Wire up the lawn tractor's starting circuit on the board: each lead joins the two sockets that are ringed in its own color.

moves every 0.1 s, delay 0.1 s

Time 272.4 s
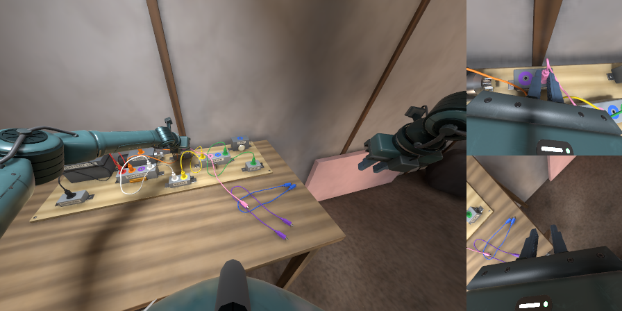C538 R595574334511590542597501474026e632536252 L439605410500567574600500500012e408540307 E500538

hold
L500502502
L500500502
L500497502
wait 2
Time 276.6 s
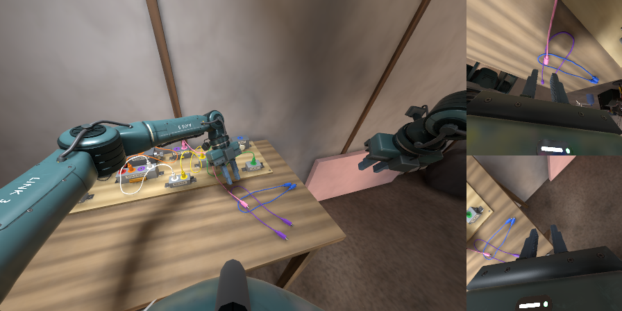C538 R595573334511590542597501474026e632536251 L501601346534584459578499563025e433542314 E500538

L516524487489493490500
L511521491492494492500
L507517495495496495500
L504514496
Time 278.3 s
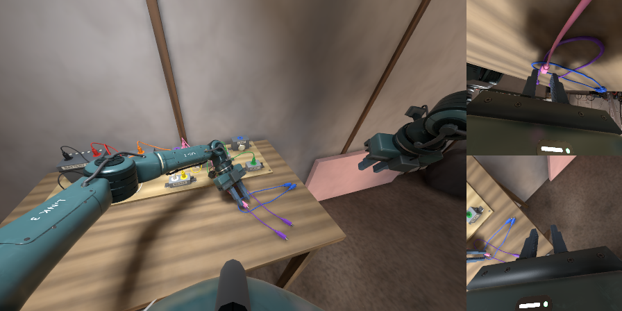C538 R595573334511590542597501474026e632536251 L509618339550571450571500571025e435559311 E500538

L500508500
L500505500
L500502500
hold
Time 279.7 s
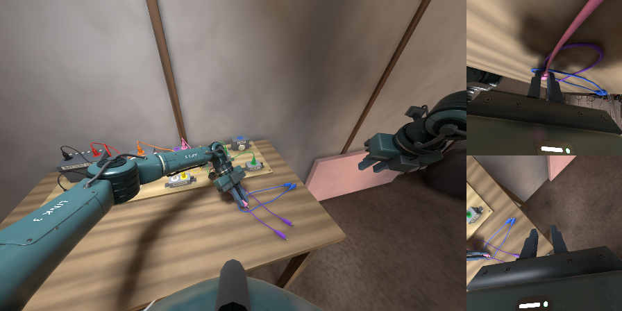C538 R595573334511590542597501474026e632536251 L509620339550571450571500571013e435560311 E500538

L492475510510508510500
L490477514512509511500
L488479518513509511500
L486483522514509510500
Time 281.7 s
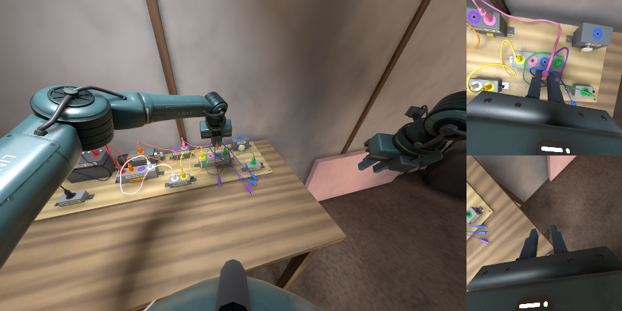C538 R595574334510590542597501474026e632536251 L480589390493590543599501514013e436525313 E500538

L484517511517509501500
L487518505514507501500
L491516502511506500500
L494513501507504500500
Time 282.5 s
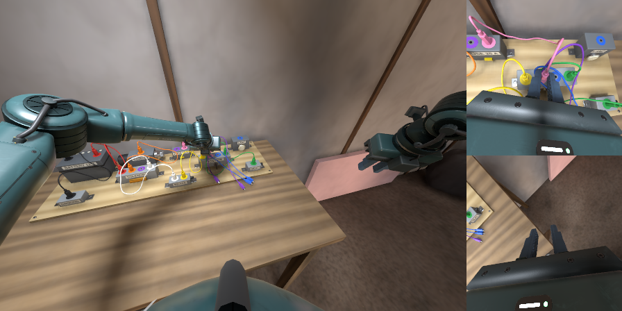C538 R595574334511590542597501474026e632536251 L473599395500575566600500500013e424528311 E500538

hold
hold
hold
hold
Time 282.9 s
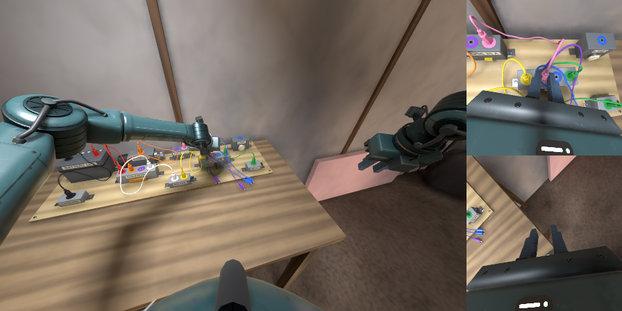C538 R595574334511590542597501474026e632536251 L472600395500575566600500500013e423528311 E500538

hold
hold
hold
hold
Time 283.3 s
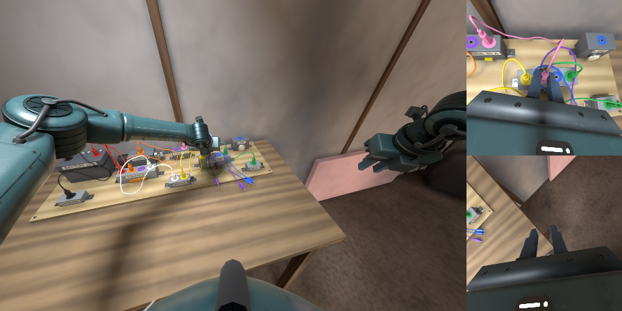C538 R595574334511590542597501474026e632536251 L472600395500575566600500500013e423528311 E500538

hold
hold
hold
hold
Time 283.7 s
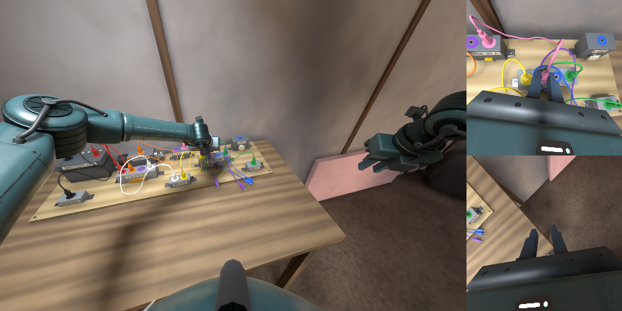C538 R595574334511590542597501474026e632536251 L472600395500575566600500500013e423528311 E500538

hold
hold
hold
hold
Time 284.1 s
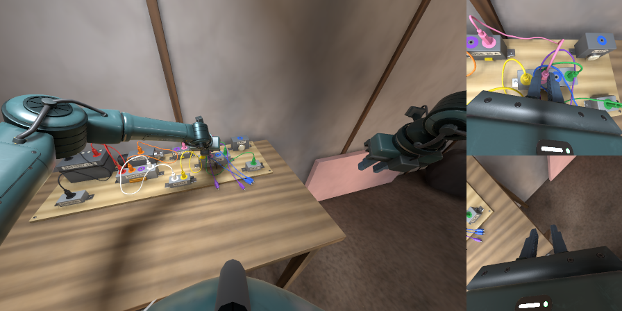C538 R595574334511590542597501474026e632536251 L472600395500575566600500500013e423528311 E500538

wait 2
L500502500
L500504501499500501500
L500506501
L500506501
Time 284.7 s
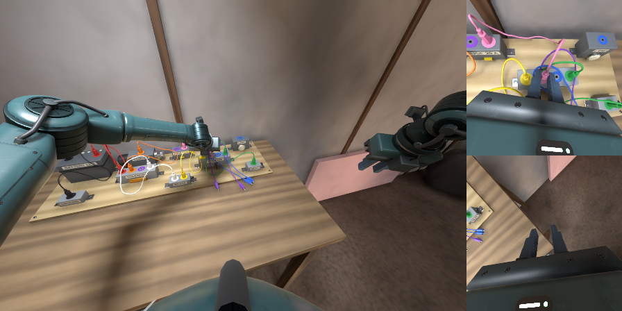C538 R595574334511590542597501474026e632536251 L472601395499575566600501500013e424529312 E500538

L500506500
L500504500
L500504500
L500505500
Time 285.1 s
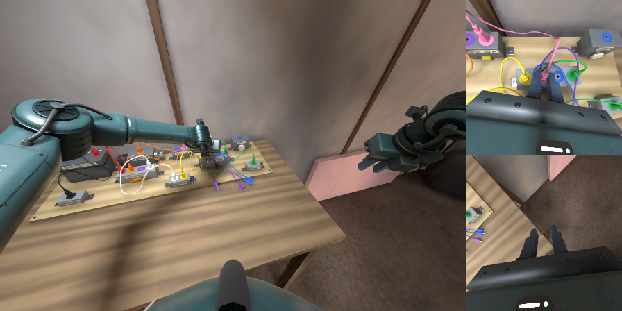C538 R595574334511590542597501474026e632536251 L472603396499576566600501500013e424530312 E500538

L500506500
L499507499
L499509499499500500500
L499511498
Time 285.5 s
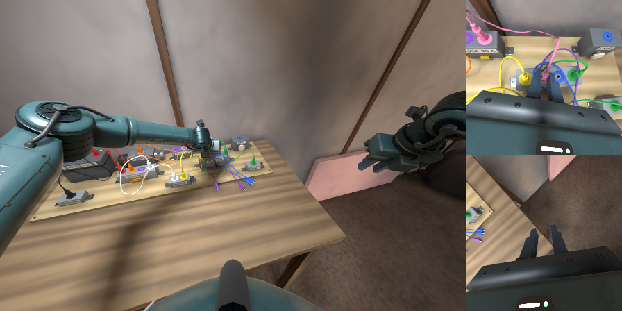C538 R595574334511590542597501474026e632536251 L472604396499575566600501500013e425531312 E500538

L500512499
L500514498
L500516498
L499518498
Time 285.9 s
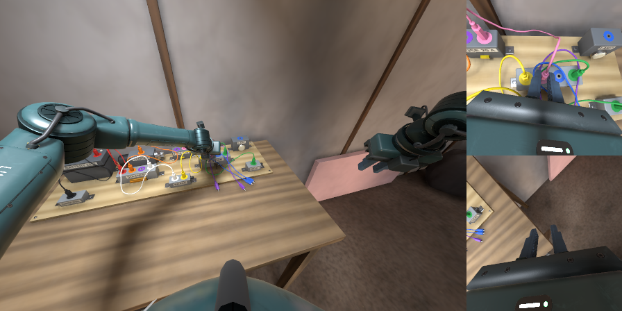C537 R595573334511590542597501474026e632536252 L472605396499574567600501500013e425532313 E500538

L499520498
L499519498
L499521497
L499523497
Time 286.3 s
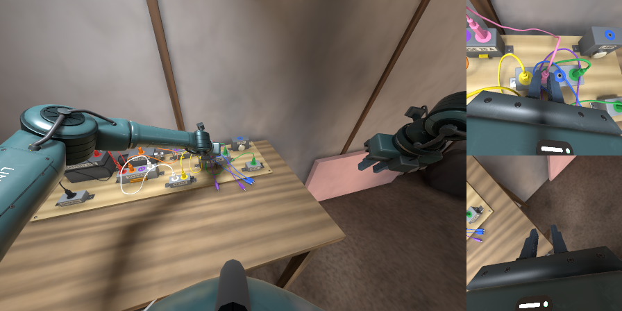C537 R595573334510590542597501474026e632536252 L472606396499574568600501500013e425533313 E500538

L499526497
L500502502499500500500
L500502502
hold
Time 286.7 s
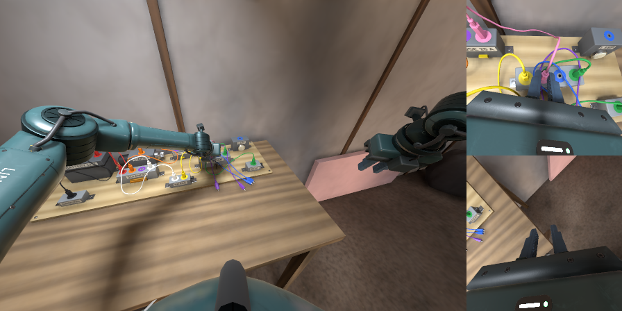C537 R595574334511590542597501474026e632536252 L472606396499573569600501501013e424533313 E500538

hold
hold
hold
L500500502
L500498502
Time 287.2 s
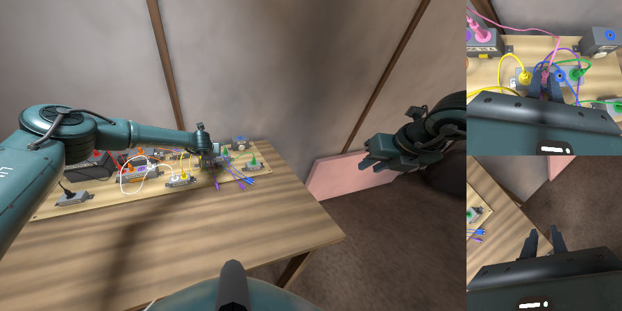C538 R595573334511590542597501474026e632536251 L472606396499574568600501501013e425533312 E500538

hold
hold
hold
L500500500500500500500
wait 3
L500500500500500500510
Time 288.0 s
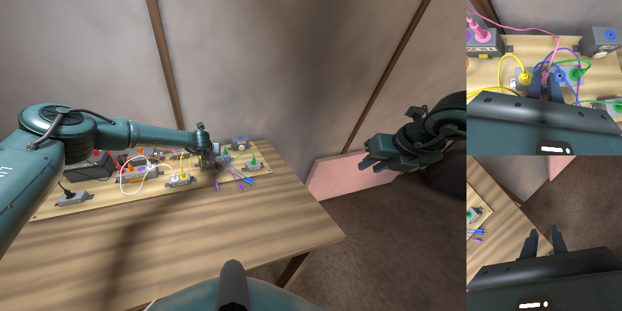C538 R595574334511590542597501474026e632536251 L472606396499574567600501501013e424532312 E500538

L500500500500500500508
hold
hold
R499500501499500500500 L500497497
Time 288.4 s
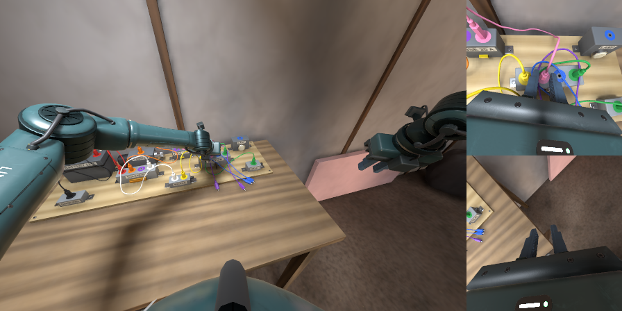C538 R595574334511590542597501474026e632536251 L472606396499574567600501501021e424532312 E500538

R498499502495499501500 L500486491
R497497504490499503500 L498475484500499499500
R497495505487499503500 L493467476498497499500
R496494506485498503500 L484468470496496500505
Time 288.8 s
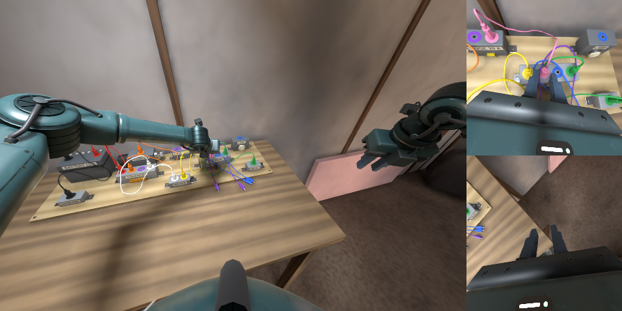C538 R594573335508593535597501475026e631535255 L472600392499574567600501501021e421528311 E500538

R496493506484497504500 L473476468495496500500
R495494506485498504500 L464485468495496500500
R496495505487498503500 L459488469495496500500
R497496503491499501500 L459489469494496499500
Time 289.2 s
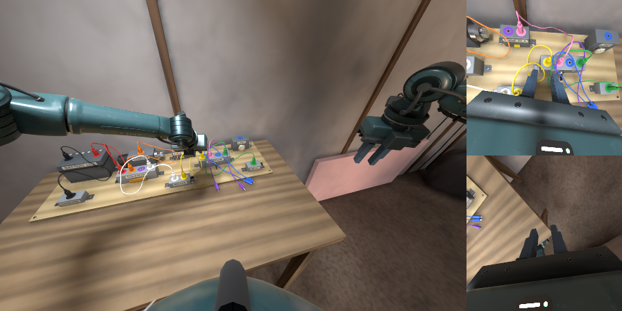C538 R592570338502599513598501478026e627532267 L462589379495578563600501506026e408518304 E500538

R499498501496500500500 L459489468494496499500
R500500500499500500500 L458490468495495499500e462500469
L459490469495495500500e462505467
R500500500 L458490469495496500500e465505464
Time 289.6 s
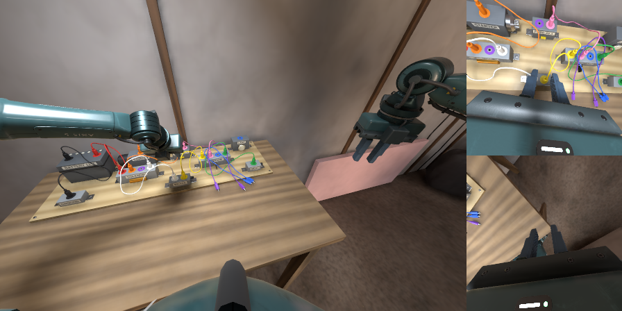C538 R592570338501600505598500479026e625531271 L442584364493582556599500513026e392516291 E500538

L459489470495496499500
L459489469495496499500
L459489469495496499500
L459490469495496499500e474520458
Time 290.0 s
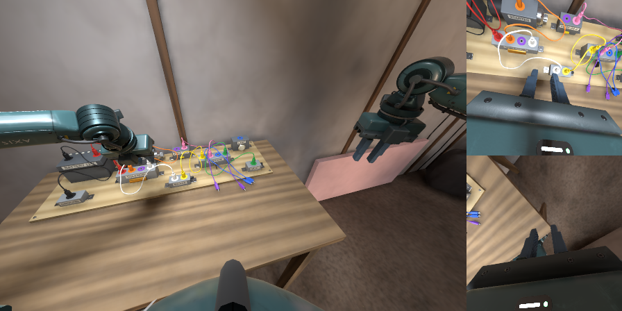C538 R592569338501600505598500479026e625531271 L425579350491586550598500519026e377518275 E500538

L458489469495495499500e478523458
L461490471495496499500
L468491476496497500500
L477494483497497500500
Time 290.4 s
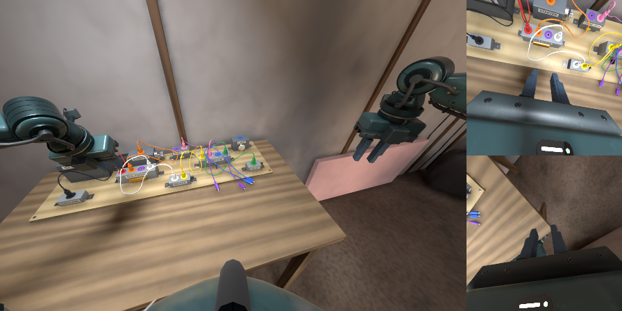C538 R592569338501600505598500479026e625531271 L408575338490589544597499524026e368527257 E500538

L488497492
hold
hold
hold
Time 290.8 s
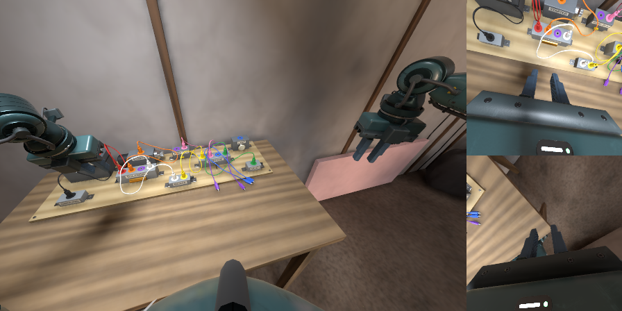C538 R592569338501600505598500479026e625531271 L404574334489590542597499526026e366531251 E500538

B500501502
B500505509
B500511521
B499518534
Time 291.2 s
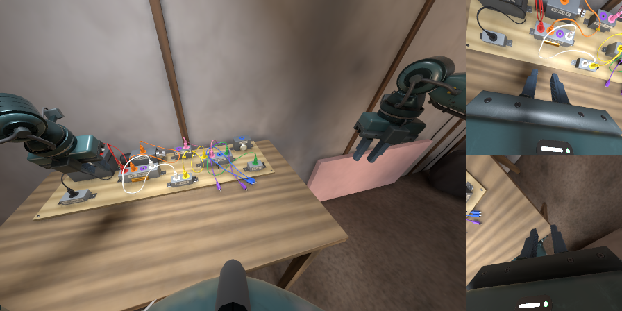C538 R591569338500600505598501479026e626531270 L404573334489590542596500526026e366530252 E500538

B499524545
B499528554
B499532561
B498534565
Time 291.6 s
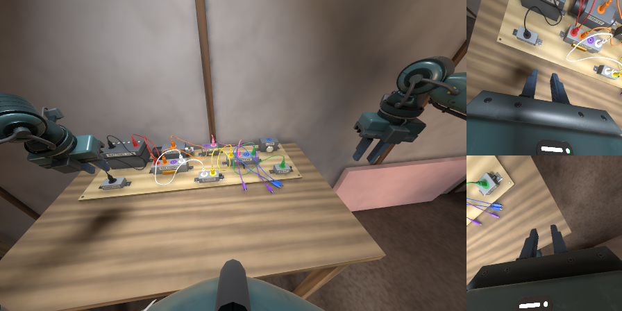C538 R591569338501600505598500479026e628531268 L404574334489590542596500526026e368530254 E500538

B498535567
B497535567
B498534565
B498531559
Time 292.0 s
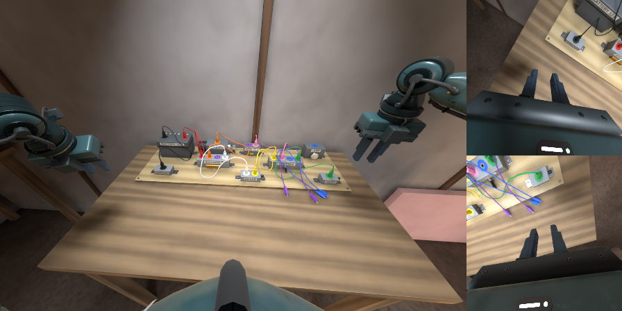C538 R592569338501600505598500479026e625531271 L404574334489590542596499526026e366531251 E500538

B499526552
B499521542
B499516531
B500510518
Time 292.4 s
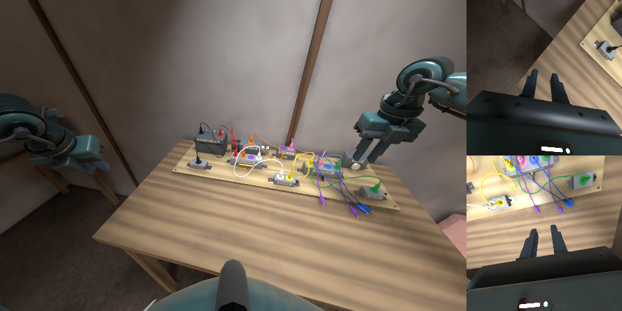C538 R592569338501600505598500479026e627531270 L404574334489590542597499526026e367531253 E500538

hold
hold
hold
hold
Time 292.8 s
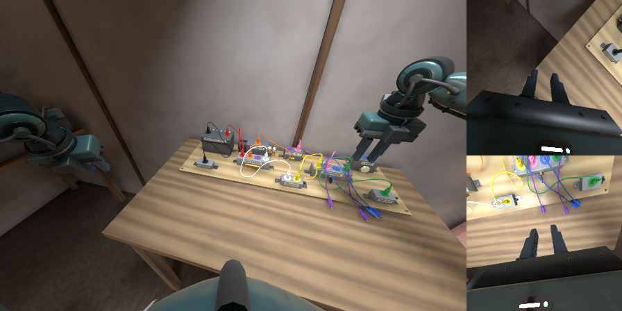C538 R592569338501600505598500479026e625531271 L404573334489590542597499526026e365531251 E500538

hold
hold
hold
R499512502497499501500
R498525504494498501500
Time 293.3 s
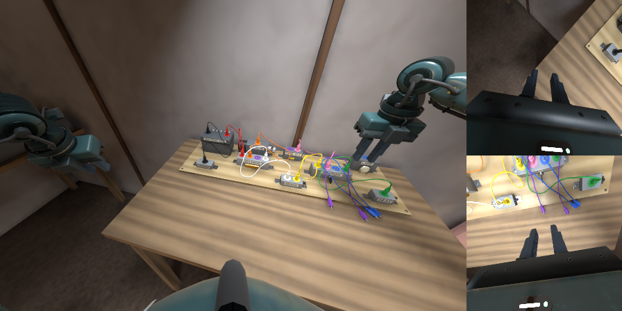C538 R592569338501600505598500479026e625531271 L404574334489590542596500526026e366530251 E500538

R498538506490497501500
R498544507489497502500
R498547508488497502500
R498547508488496502500
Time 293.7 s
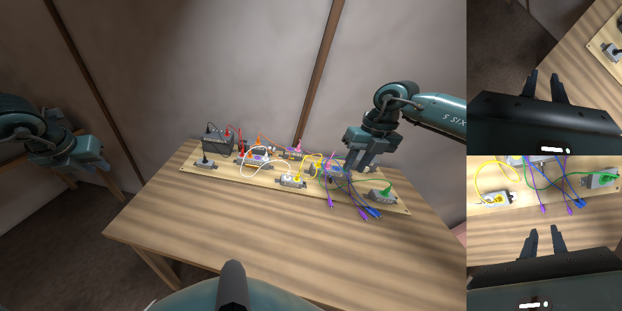C538 R591584341498600492598500483026e622535277 L404574334489590542596500526026e366530251 E500538

R497548506488496502500
R498547502488496501500
R499539497490497501500
R499530493493498501500e492509509
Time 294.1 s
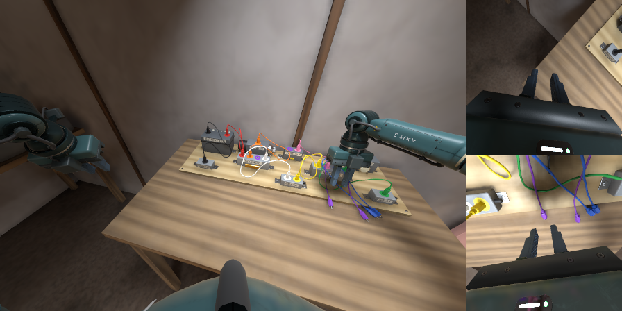C538 R590604343497596473599500488026e615542287 L404574334489590542596500526026e366530251 E500538

R499522493496499500500
R500514495
R500509497
R500504499500500500500
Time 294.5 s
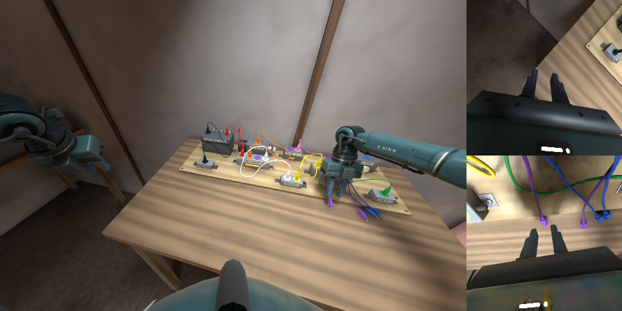C538 R589614340497594466600500490026e613545289 L404574334489590542596499526026e366530251 E500538

hold
R500500500
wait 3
R500503499500499500500
R500507498
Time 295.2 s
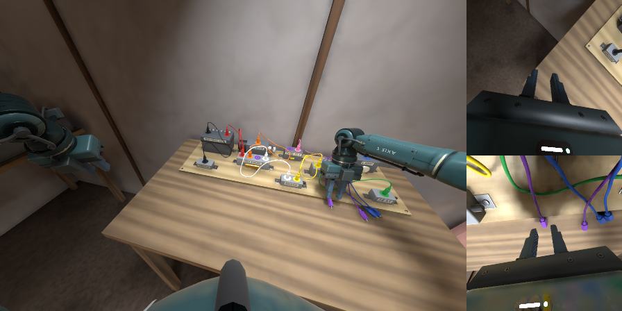C538 R589615340497594466600500490026e613546289 L404573334489590542596499526026e366530251 E500538

R500509498500499500500
R500510498
R500510499
R500510500
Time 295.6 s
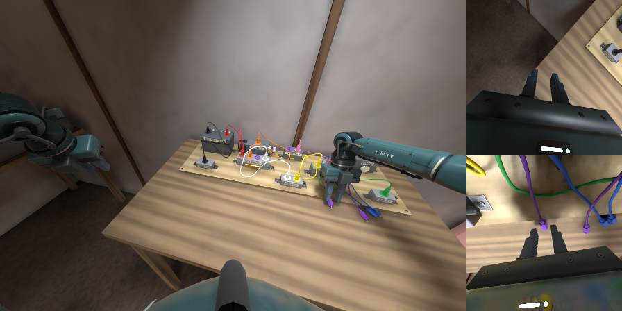C538 R589619339497594466600500492026e613547289 L404573334489590542596499526026e366530251 E500538

R500508501
R500506500
hold
hold
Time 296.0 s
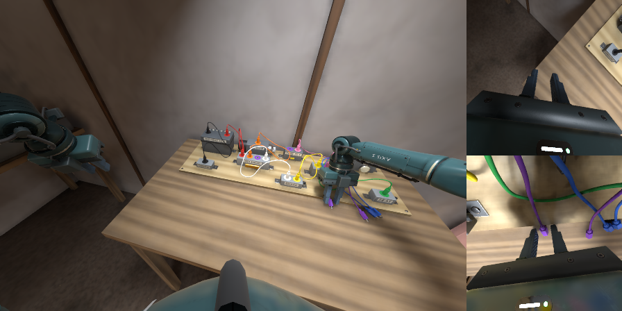C538 R589622339497594466600500492026e613548289 L404573334489590542596499526026e366530251 E500538

R500500500500500500474
hold
hold
hold
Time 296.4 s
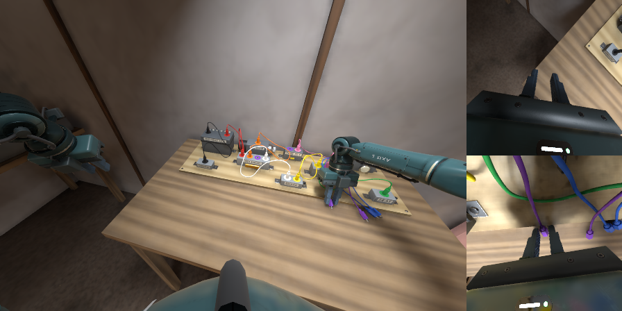C538 R589622339497594466600500492015e613549289 L404573334489590542596499526026e366530251 E500538

hold
hold
R499489497
R498477493502499500500
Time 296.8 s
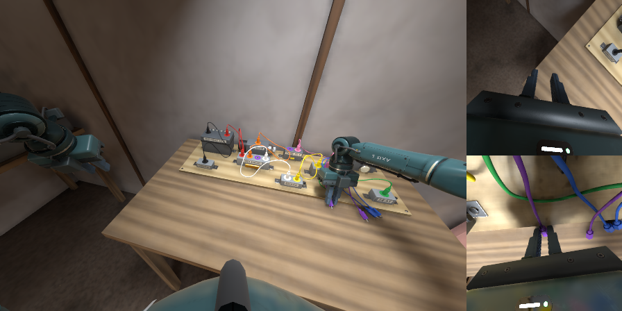C538 R589622339497594466600500492013e613549289 L404573334489590542596499526026e366530251 E500538

R496467490505498500500
R494462489508497500500
R490460488510496500500
R486460488510496500500
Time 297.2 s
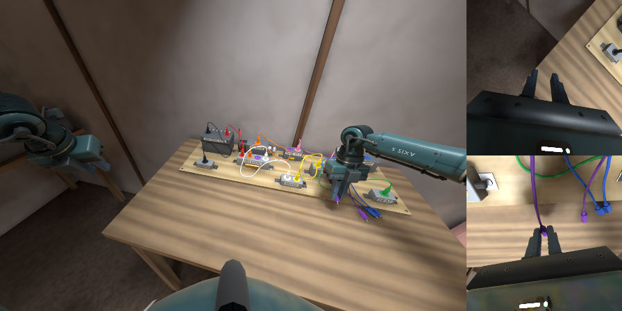C538 R587607335499597475600500495013e618543283 L404573334489590542596499526026e366530251 E500538

R483462488509496500500
R481463488509496500500
R481462488510496500500
R481462488510496500500
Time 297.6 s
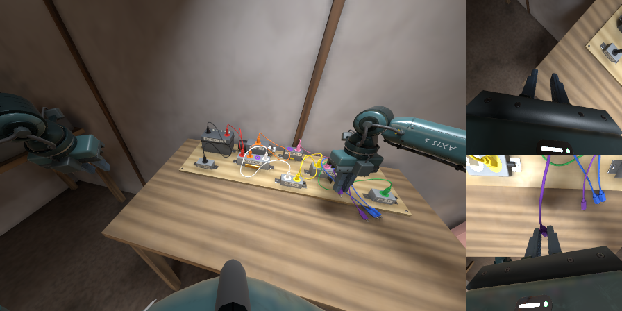C538 R580591330500599490600500502013e623538275 L404574334489590542596499526026e366530251 E500538

R480462489510496501500e504486491
R480462490510496501500
R479461491510496501500
R478461493510495501500
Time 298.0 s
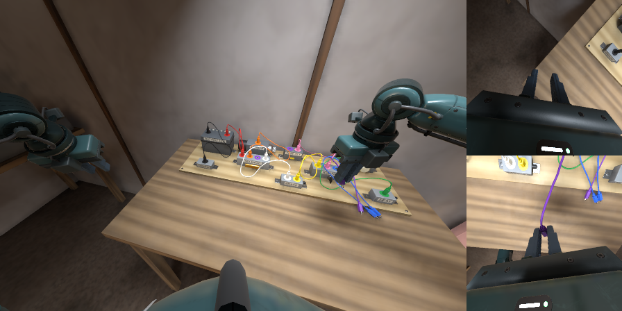C538 R573577326500600504600500507013e625533271 L404573334489590542596500526026e366530251 E500538

R477460495510495501500
R477460497510496502500
R476459499510496502500
R477460501510496502500
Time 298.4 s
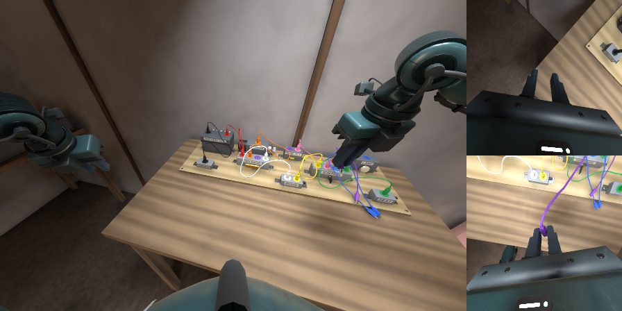C538 R562557324497598520599500513013e624528273 L404573334489590542596500526026e366530251 E500538

R477460503510495502500e490480509
R477460504510496502500
R476461504510496502500
R476461504511496502500
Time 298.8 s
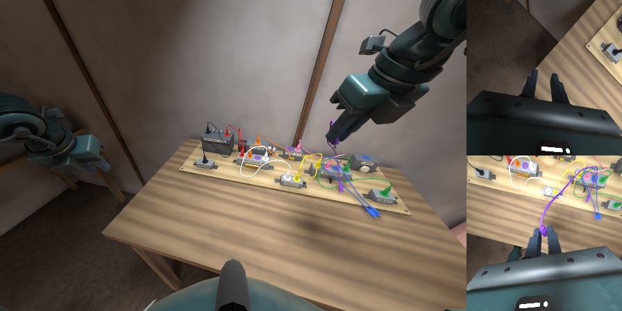C538 R552541325493594534598500520013e620520277 L404573334489590542596500526026e366530251 E500538

R476460504511496502500
R476459504510496503500
R476460504510496503500
R476460504510496503500e485479505
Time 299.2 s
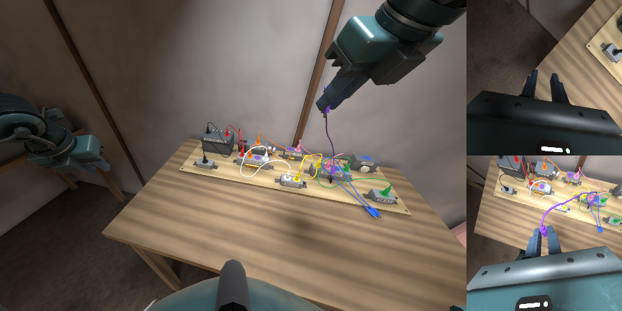C538 R542523327487587547597500525013e613512282 L404574334489590542596500526026e366530251 E500538

R476459504511496503500
R476459503511496503500
R476460503510496503500
R476460503510496504500
